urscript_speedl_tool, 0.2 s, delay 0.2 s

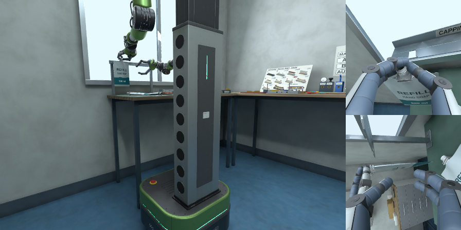R -277 -167 1450, -91 33 -24, 30 94 19, 38, tips 0 -28 145, 12 27 147, -12 27 147. L -396 -247 1400, -74 26 62, 67 41 62, 3, tips 0 12 144, 12 1 141, -12 -16 146. Base. Camera 864, 0 15 99, 100 1 0

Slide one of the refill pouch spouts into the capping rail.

speedl(in_tool([0.000, 0.000, 0.000, 0.00, 0.00, 0.00]), a=5) # right
rq_move(177) # right
set_thumb([0.000, 0.000, 0.000]) # right
set_index([0.000, 0.000, 0.000]) # right
set_middle([0.000, 0.000, 0.000]) # right
speedl(in_tool([0.008, 0.020, 0.031, 0.00, 0.00, 0.00]), a=5) # left
rq_move(255) # left
set_thumb([0.000, 0.000, 0.000]) # left
set_index([0.000, -0.006, 0.000]) # left
set_middle([0.000, -0.005, 0.000]) # left
set_base([0.000, 0.000, 0.00])
